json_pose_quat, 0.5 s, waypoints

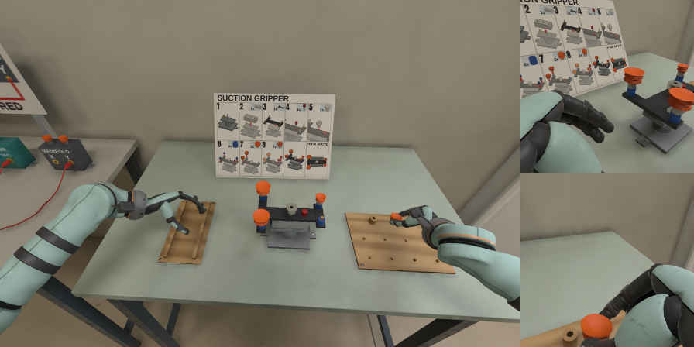R 492 -326 120, 47 44 -77, 68 -73 1, 10, tips 13 23 104, 13 54 106, 5 37 54. L 439 187 151, -26 -72 -65, -94 34 0, 55, tips 12 -6 105, 18 -73 106, 3 -73 106. Base. Camera 97 4 627, 73 4 -68, 6 -100 0
{"right": {"position": [0.492, -0.326, 0.120], "rotation": [0.123, -0.874, -0.346, -0.319], "gripper": 0.010, "thumb": [0.013, 0.023, 0.104], "index": [0.013, 0.054, 0.106], "middle": [0.005, 0.037, 0.054]}, "left": {"position": [0.439, 0.187, 0.151], "rotation": [0.344, 0.523, -0.742, 0.242], "gripper": 0.055, "thumb": [0.012, -0.006, 0.105], "index": [0.018, -0.073, 0.106], "middle": [0.003, -0.073, 0.106]}, "base": [0.000, 0.000, 0.000]}

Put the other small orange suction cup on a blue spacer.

{"right": {"position": [0.485, -0.195, 0.161], "rotation": [0.155, -0.838, -0.425, -0.305], "gripper": 0.000, "thumb": [0.013, 0.031, 0.103], "index": [0.013, 0.047, 0.104]}, "left": {"thumb": [0.012, -0.005, 0.105]}}
